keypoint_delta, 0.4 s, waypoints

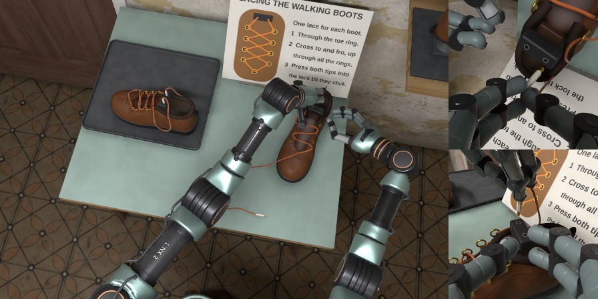R 324 1206 568, -64 32 70, 71 -9 69, 8, tips 0 -13 146, 12 12 147, -12 12 147. L 266 1179 620, 51 76 39, -85 50 14, 0, tips 0 7 145, 12 -5 147, -12 -4 146. Base. Camera 2144, 1 93 36, 100 -1 0

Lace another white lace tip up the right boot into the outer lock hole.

R500500500497501497503500503t500500500i500500500m500500500 L495508499509494500508493499t500495498i500504499m500503498 B500500500
